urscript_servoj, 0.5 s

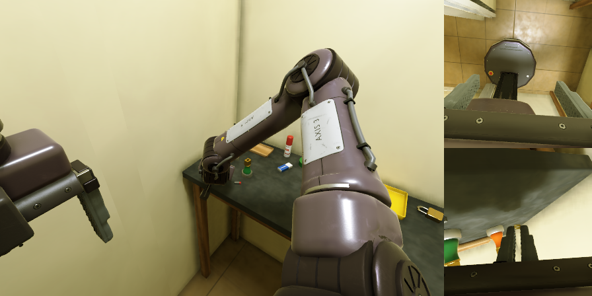R joints -44 124 2 103 -37 -43 15, 518 -583 48, 51 -67 -54, 86 43 28, 7. L joints 163 6 -105 102 -62 70 -166, 303 -56 356, 0 0 -100, 0 -100 0, 110. Torso joints 632. Camera 108 -73 562, 50 -66 -56, -80 -61 0
servoj([-0.7602, 2.1613, 0.0424, 1.7981, -0.6386, -0.7560, 0.2585]) # right
rq_move(238) # right
servoj([2.8529, 0.1113, -1.8387, 1.7718, -1.0757, 1.2193, -2.9000]) # left
rq_move(0) # left
set_torso([0.632])

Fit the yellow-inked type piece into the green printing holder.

servoj([-0.1586, 1.9507, -0.3069, 1.8519, -0.6310, -0.5050, 0.5584]) # right
rq_move(255) # right
servoj([2.8500, 0.1137, -1.8404, 1.7747, -1.0746, 1.2153, -2.9002]) # left
set_torso([0.633])
